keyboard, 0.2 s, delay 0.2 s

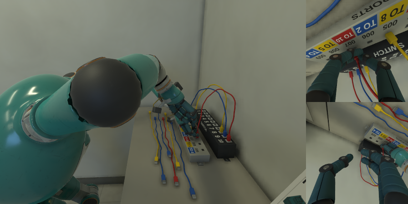R 128 254 539, 61 79 9, -44 25 86, 18, tips 0 -18 145, 12 17 146, -12 17 146. L 197 412 718, 60 80 -1, 37 -26 89, 0, tips 0 9 144, 12 6 141, -12 -13 146. Base. Camera 479, 0 33 94, 100 1 0

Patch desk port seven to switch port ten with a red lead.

L> f7
